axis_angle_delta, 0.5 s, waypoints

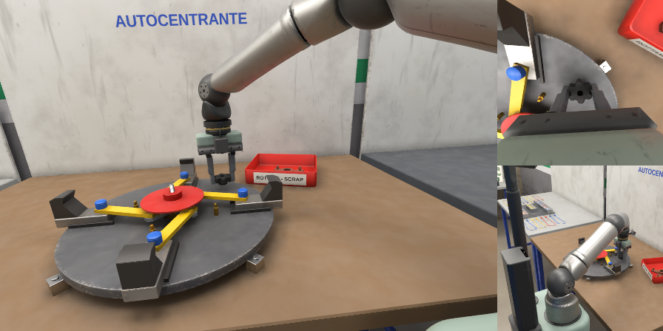R 609 354 67, 0 -1 -100, 16 -99 1, 42. Camera -4 332 287, 95 -8 -30, -9 -99 -5

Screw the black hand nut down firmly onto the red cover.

position: -5.3 4.7 5.6; rotation: 0.04 0.00 1.00 13.5; gripper: 3.2
